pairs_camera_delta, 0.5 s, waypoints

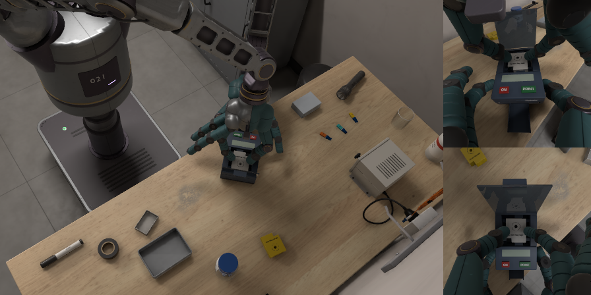R 65 28 1426, -12 76 64, -99 -17 2, 35, tips 0 -34 232, 37 164 206, 0 29 234, -37 164 206. L 79 -19 1495, -11 99 6, -99 -11 10, 113, tips 0 75 232, 37 -124 232, 0 -67 234, -37 -124 232. Camera 1333, 7 -48 -87

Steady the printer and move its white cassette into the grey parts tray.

R: position x=-1 y=+3 z=+5 rotation rx=-0.3 ry=+0.3 rz=-0.3 grip=-21 thumb thumb_x=+0 thumb_y=+6 thumb_z=-1 index index_x=+0 index_y=+0 index_z=+1 middle middle_x=+0 middle_y=-6 middle_z=+0 ring ring_x=+0 ring_y=+0 ring_z=+1 | L: position x=-1 y=+2 z=+5 rotation rx=+0.7 ry=+0.0 rz=+0.0 grip=-15 thumb thumb_x=+0 thumb_y=-39 thumb_z=-5 index index_x=+0 index_y=+0 index_z=+0 middle middle_x=+0 middle_y=+58 middle_z=-14 ring ring_x=+0 ring_y=+0 ring_z=+0
